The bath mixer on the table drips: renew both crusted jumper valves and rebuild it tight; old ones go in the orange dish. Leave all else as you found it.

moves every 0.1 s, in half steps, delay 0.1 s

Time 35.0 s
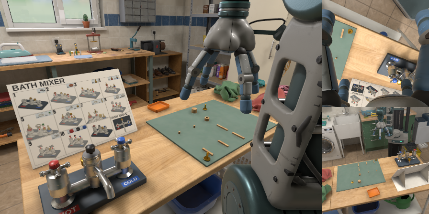C524 R539538361500600500403500474160t500407658i593500658m500593658r407500658e539488290

hold
B500500497
B500500490
B500500479
R503500500 B500500467
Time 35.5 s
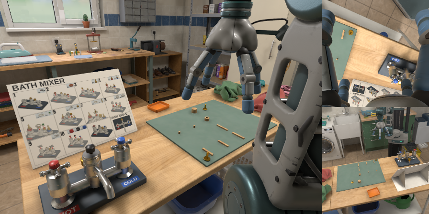C524 R542538360500600500403500477160t500407658i593500658m500593658r407500658e541488290

B500500457
B500500449
B500500442
B500500435
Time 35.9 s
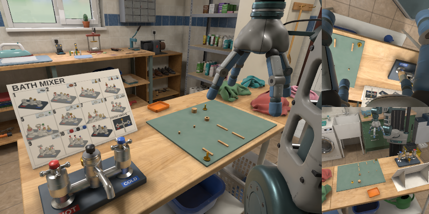C524 R558538358500600500401500489160t500407658i593500658m500593658r407500658e546488288

R502500499 B500500430
B500500425
B500500422
B500500420
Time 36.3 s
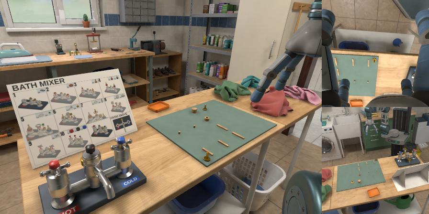C524 R583538349500600500401500511160t500407658i593500658m500593658r407500658e556488284

B500500420
B500500421
B500500423
B500500427
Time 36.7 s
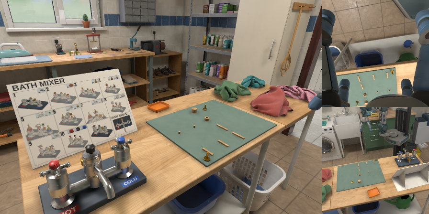C524 R608538334500600500406500534160t500407658i593500658m500593658r407500658e567488277

B500500433
B500500440
B500500448
B500500456
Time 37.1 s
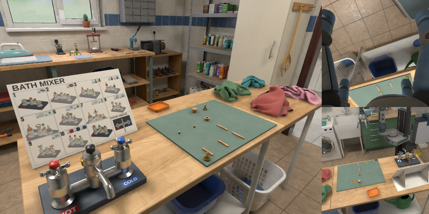C524 R627538315500600500416500554160t500407658i593500658m500593658r407500658e575488267

B500500466
B500500476
R498500501 B500500487
R498500504 B502500495
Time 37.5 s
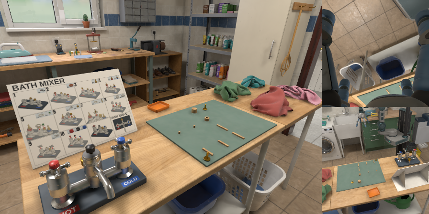C524 R633538307500600500420500560160t500407658i593500658m500593658r407500658e577488263

B509500500
B521500501
B533500501
B543500500
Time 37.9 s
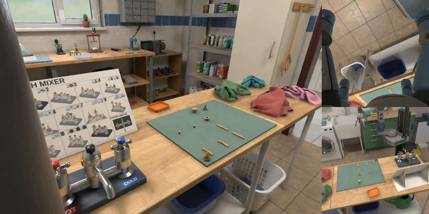C524 R638538314500600500420500560160t500407658i593500658m500593658r407500658e582488270

B552500500
B559500500
B563500500
B564500500
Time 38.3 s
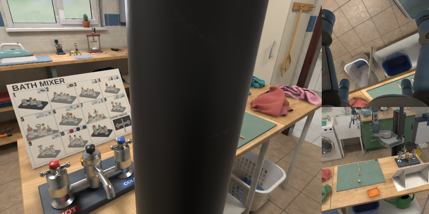C524 R653539334500600500420500560160t500407658i593500658m500593658r407500658e597488290

B563500500
B560500500
B554500500
B546500500
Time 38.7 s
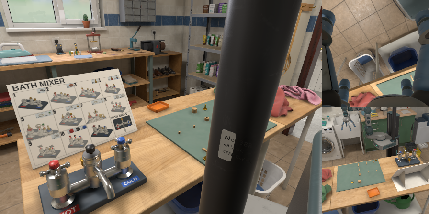C524 R668539355500600500420500560160t500407658i593500658m500593658r407500658e613488311

B536500499
B524500499
B512500500
B503500504
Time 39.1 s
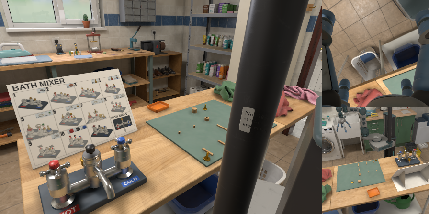C524 R675539364500600500420500560160t500407658i593500658m500593658r407500658e620488320

R497498497 B500500511
B499500522
B500500532
R498500501 B500500541
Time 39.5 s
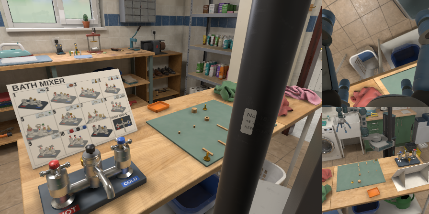C524 R671538369500600500417500556160t500407658i593500658m500593658r407500658e618488322

B500500550
B499500558
R498498501 B500500564
B500500569
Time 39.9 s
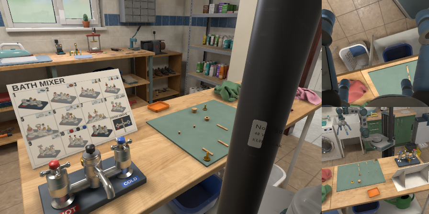C524 R657538385500600500409500541160t500407658i593500658m500593658r407500658e613488329

B500500574
B500500578
B500500580
R498500501 B500500581
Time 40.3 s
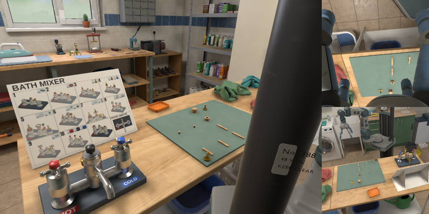C524 R637538400500600500402500522160t500407658i593500658m500593658r407500658e606488336

B500500581
B500500579
B500500576
R502500499 B500500571
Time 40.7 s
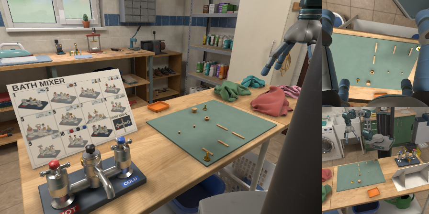C524 R609538412500600500400500498160t500407658i593500658m500593658r407500658e595488342

B500500566
B500500559
B500500551
B500500543
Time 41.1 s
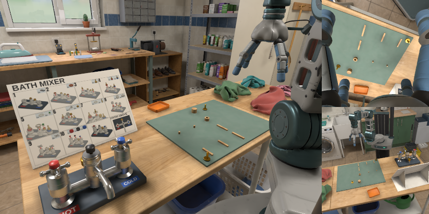C524 R584538417500600500403500477160t500407658i593500658m500593658r407500658e583488346

R503500500 B500500534
B500500524
B500500514
R503500500
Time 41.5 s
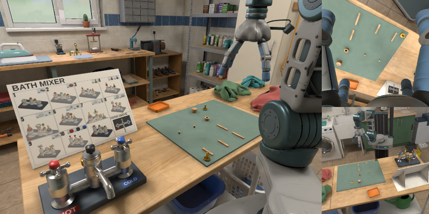C524 R574538417500600500405500469160t500407658i593500658m500593658r407500658e579488346

hold
hold
hold
R484502490500502500500t500502500i498500500m500498500r502500500
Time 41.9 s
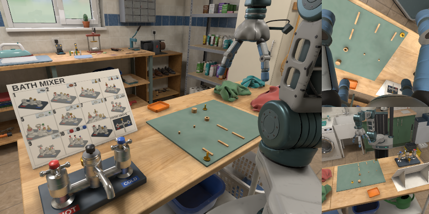C524 R575538417500600500405500469160t500407658i593500658m500593658r407500658e579488346

R465506480500504500500t500512500i488500500m500488500r512500500
R437510467500506500500
R415512457500508500500t500511500i489500500m500489500r511500500
R396514447500508500500t500511499i490500499m500490499r510500499
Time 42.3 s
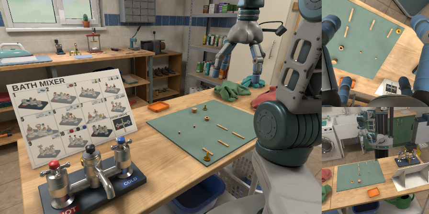C524 R563540411500600500404500473144t500419658i582500658m500582658r418500658e576488341

R385516440500510500500t500511500i489500500m500489500r511500500
R380518437500510500500t500511500i489500500m500489500r511500500
R380518437497510500500t500512500i489500500m500489500r511500500
R381516436497510500500t500512500i489500500m500489500r511500500
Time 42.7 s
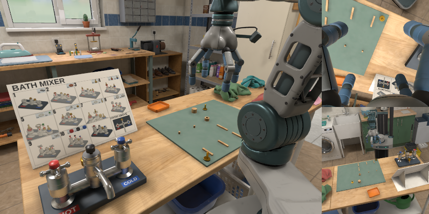C524 R539544398500600500402500481118t500432658i570500658m500570658r430500658e572490335

R381516436500512500500t500511500i489500500m500489500r511500500
R381514436500512500500t500512500i489500500m500489500r511500500e461502494
R381514436500510500500t500512500i489500500m500489500r511500500e451498495
R381514436500510500500t500512500i488500500m500488500r512500500
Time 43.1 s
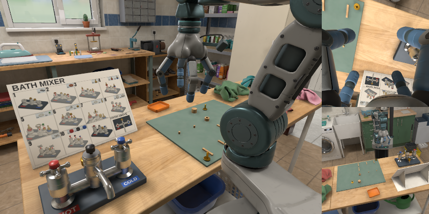C524 R514548386500600500401500489091t500447658i557500658m500557658r443500658e564490334

R381514436500510500500t500512500i488500500m500488500r512500500
R381514439498510501500t500512500i488500500m500488500r512500500
R382516440500512503500t500513500i487500500m500487500r513500500
R382518440500512503500t500513500i487500500m500487500r513500500
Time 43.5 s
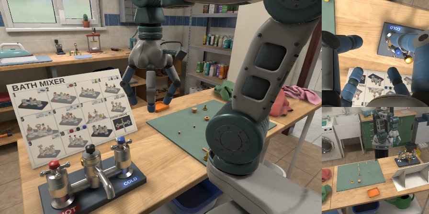C524 R493551374501600500400501496066t500460658i545500658m500545658r455500658e555489335

R381518439500510503500t500508500i487500500m500487500r513500500
R380518440498510501500t500506500i488500500m500488500r512500500
R381518439498510501500i494500500m500494500r506500500
R382518440500512503500t500502499i497500499m500497499r502500499
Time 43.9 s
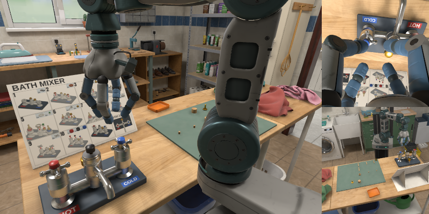C524 R465555359501600500400501505039t500471658i530500658m500530658r470500658e533488335

R385518440500510503500t500506498i492500497m500492497r508500497
R397516448500510503500t500501500i498500500m500498500r502500500
R412514457500508503500
R433510468500506503500i502500501m500502501
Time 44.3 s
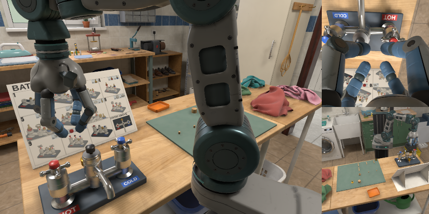C524 R446558349501600500401501512032t500474657i526500657m500526657r474500657e518490333

R451508476501504502500
R472504489
R489502496
R498500501498500501500
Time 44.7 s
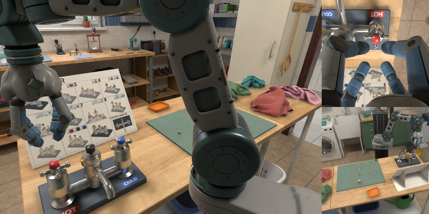C524 R437560345501600501401501514035t500473658i528500657m500527657r472500658e508492331

hold
hold
R501498502
R503512500
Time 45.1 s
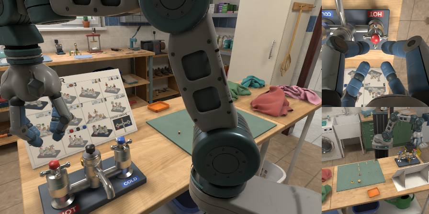C524 R437560345500600500401500514035t500473658i528500657m500528657r472500658e508492332

R503538497
R502566496
R500582494
R502578496
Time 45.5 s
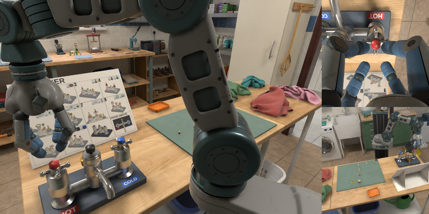C524 R437569344500600500401500514035t500473658i528500657m500528657r472500658e508493332

R502560499
R501536502
hold
hold
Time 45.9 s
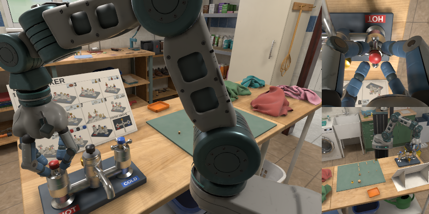C524 R438581344500600500401500514035t500473658i528500657m500528657r472500658e505494333

hold
hold
Rt500505500i495500500m500495500r506500500
hold
Rt500505500i495500500m500495500r506500500
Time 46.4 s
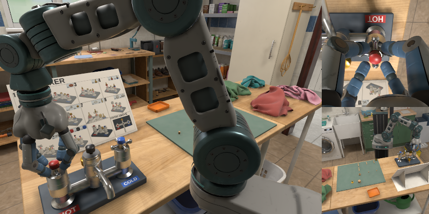C524 R438580344500600500401500514029t500476658i525500657m500525658r476500658e505494333

Rt500505500i495500500m500495500r506500500
Rt500505500i495500500m500495500r506500500
Rt500505500i495500500m500495500r506500500
Rt500501500i495500500m500495500r506500500
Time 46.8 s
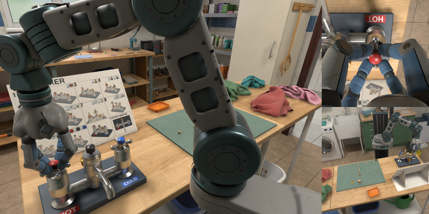C524 R438580344500600500401500514019t500481658i520500658m500519658r481500658e505494333

Ri499500500m500495500r501500499
Rt500507496i491500495m500491495r511500494
Rt500514493i481500490m500483490r520500489
Rt500519489i474500484m500476484r527500483
Rt500518490i475500485r526500484
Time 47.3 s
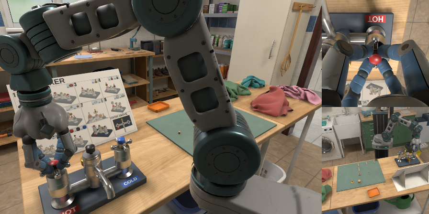C524 R438581344500600500401500514015t500483657i518500657m500517657r483500657e505494333

Rt500517491m500477486
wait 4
R499498498
R499496498
hold
hold
R499478498
R503460500
R518448508
R538452523t500514493i479499488m500480488r522499487
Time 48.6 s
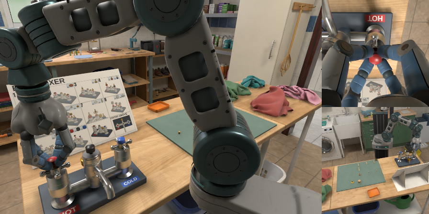C524 R438575344500600500401500514015t500483657i518500657m500517657r483500657e508492332

R571466542500500500500t500512494i482499490m500483490r520499489
R599482557i481499490r520499489
R616494567t500511495i483499491m500484491r519499490
R618498570t500513494i480499489m500481490r521499489
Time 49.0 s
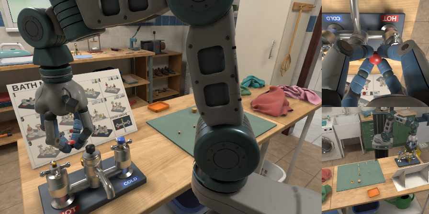C524 R451569351499600500401499514015t500483657i518500657m500517657r483500657e520489335

R620500568t500515493i478499487m500479488r523499486
R620500568t500517491i475499485m500476486r526499484
R620502568i476499485r526499484
R620506568i476499485r526499484
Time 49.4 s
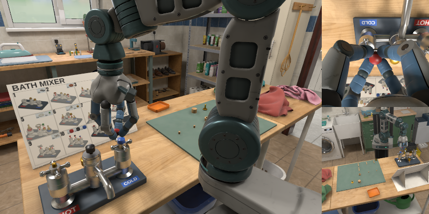C524 R478569367499600500401499514015t500483657i518500657m500517657r483500657e545488337

R620512568i476499485r526499484
R618518570
R617526568
R616532567
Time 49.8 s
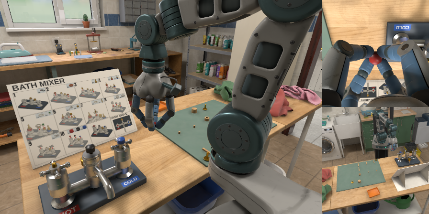C524 R503572382499600500401499514015t500483657i517500657m500517657r483500657e558489337

R616534567
R616534567
R616534567
R614534565
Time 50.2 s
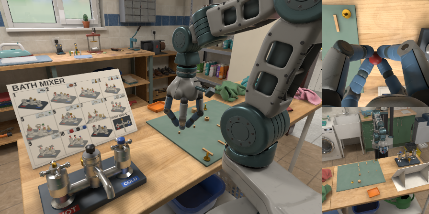C524 R524579394499600500401499514015t500483657i517500657m500517657r483500657e564489339

R614538565
R610544563
R591562554
R568582539
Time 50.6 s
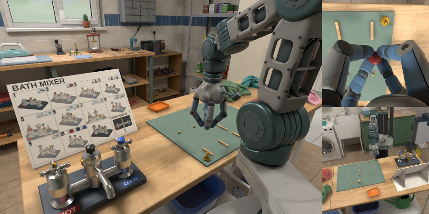C524 R547587407499600499401500514015t500483657i517500657m500517657r483500657e568488347

R537590521
R512586508
R500568503t500516492i476499486r526499485
R497548500i476499486r526499484
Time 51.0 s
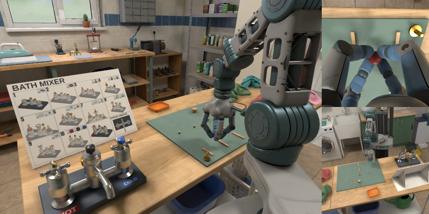C524 R557604412500600499401500514015t500483657i517500657m500517657r483500657e568489362

R497524500
R499508498i476499485r526499484
Rt500514493i479499488m500480489r523499487
Rt500511495i483499491m500484491r519499490
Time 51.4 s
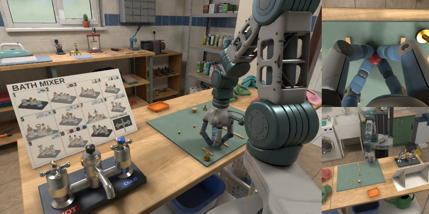C524 R557611412500600500401500514015t500483657i517500657m500517657r483500657e567490367

Ri483499491r519499490
Ri483499491r519499490
Ri483499491r519499490
R498502501i483498491r519498490
Ri483498491r519498490
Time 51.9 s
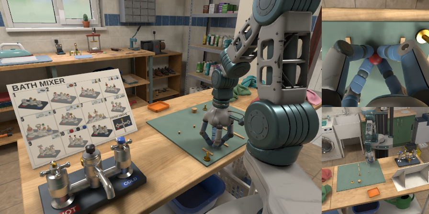C524 R557611412500600500401500514016t500482657i518500657m500517657r483500658e567490367

Ri483498491r519498490
Ri483498491r519498490
Ri483498491r519498490
Ri483498491r519498490
R502502499i483498491r519498490
R502504499i483498491r519498490
R500506500i483498491r519498490
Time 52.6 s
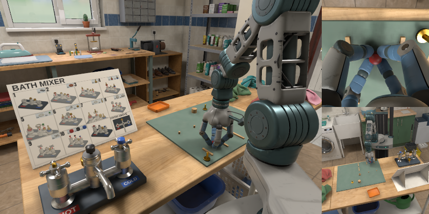C524 R557611412500600500401500514016t500482657i518500657m500517657r483500658e567490367

R500508500i483498491r519498490
R500508500i483498491r519498490
R500508500i483498491r519498490
R500508500i483498491r519498490
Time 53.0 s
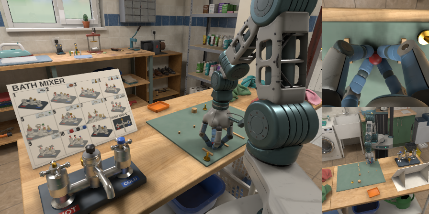C524 R557612412500600500401500514016t500482657i518500657m500517657r483500658e567491369

R500500500t500513494i480498489m500481490r521498488
Ri480498489r521498488
Ri480498489r521498488
Ri480498489r521498488
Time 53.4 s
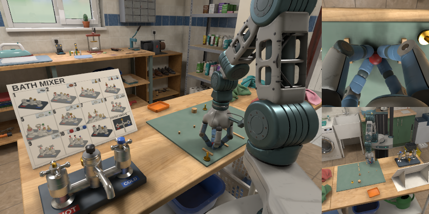C524 R557612412500600500401500514015t500483657i518500657m500517657r483500657e567491369

Rt500513493i480498489r521498488
Ri480498489r521498488
Rt500507497i490499495m500490495r511499495
R500500500500502500500t500500501i501500500m500499500r501500500
R500500500500504500500t500498500i502500500m500502500r498500500
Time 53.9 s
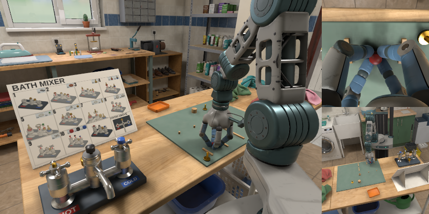C524 R557612412500600500401500514016t500483657i518500657m500517657r483500657e567491369

R500500500500504500500t500496500i504500500m500504500r496500500
R500490500t500489499i510500499m500510499r488500499
R500474500t500486499i512500500m500513500r485500499
R500446500t500491500i508500500m500509500r489500500
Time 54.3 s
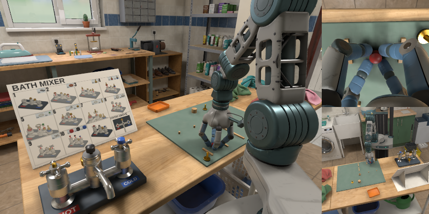C524 R557611412500600500401500516029t500475657i525500657m500524657r476500658e567490366

R496420498500498500500t500497500r495500500
R482402489500496500500
R460400479r501500500
R433414462
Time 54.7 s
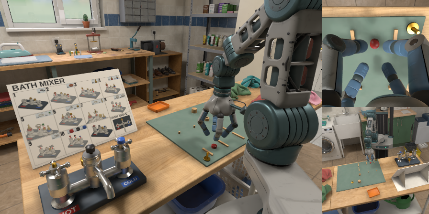C524 R555594411500600501401500515042t500469657i530500657m500530657r469500657e569488351

R409438449497498500500
R394456438
R389464435
R386466435
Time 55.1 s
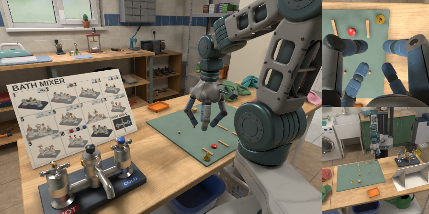C524 R536582400500600501401500514042t500469657i530500657m500530657r470500657e566488340

R386468435
R386468435
R387466433
R387468433
